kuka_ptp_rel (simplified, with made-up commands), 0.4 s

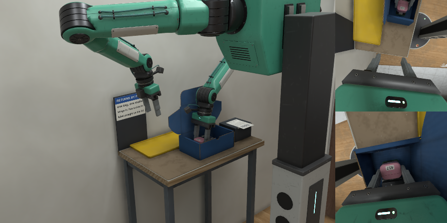R joints 64 12 -122 98 53 -50 14, 366 37 56, -2 19 -98, 100 1 -2, 55. L joints 94 67 -128 129 73 -51 -26, 391 274 249, 1 -21 -98, -100 0 -1, 60. Torso joints 923. Base. Camera -746 1044 699, 76 -57 -32, -61 -79 -4

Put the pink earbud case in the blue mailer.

R: PTP_REL {A1 -2.37, A2 -0.85, A3 -0.65, A4 -3.75, A5 -0.89, A6 1.86, A7 -1.09}
R: GRIP(52.0)
